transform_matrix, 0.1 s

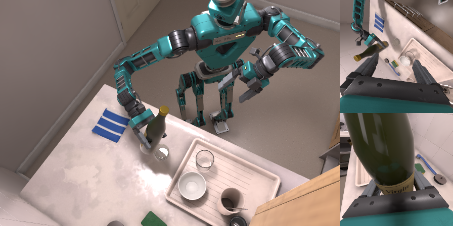R 446 -444 1112, 86 32 -39, 44 -85 30, 76. L 417 -135 1279, -4 -62 -78, 39 71 -59, 94. Camera 832 -450 2069, -45 9 -89, 28 96 -5
right matrix: 0.237 0.443 0.865 0.446 0.430 -0.846 0.316 -0.444 0.871 0.297 -0.391 1.112; gripper: 0.076
left matrix: -0.918 0.393 -0.043 0.417 0.333 0.709 -0.621 -0.135 -0.214 -0.585 -0.782 1.279; gripper: 0.094

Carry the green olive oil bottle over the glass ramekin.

right matrix: 0.215 0.471 0.856 0.448 0.528 -0.793 0.303 -0.396 0.821 0.387 -0.419 1.093; gripper: 0.066
left matrix: -0.854 0.520 -0.002 0.418 0.417 0.682 -0.600 -0.150 -0.311 -0.514 -0.800 1.272; gripper: 0.057
